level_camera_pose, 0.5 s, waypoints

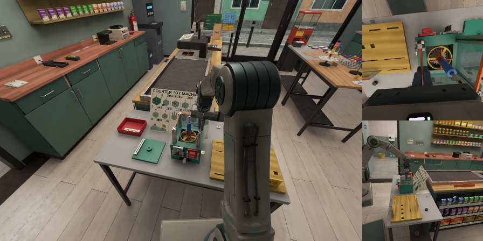R 106 536 557, 0 100 0, -98 0 22, 3. Base. Head -1 41. Camera 734, 0 66 75, 100 0 0
R527634389500600500402500522003 B500500500 E500500

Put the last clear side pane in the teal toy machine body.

R526634389501600500402501521020 E499500
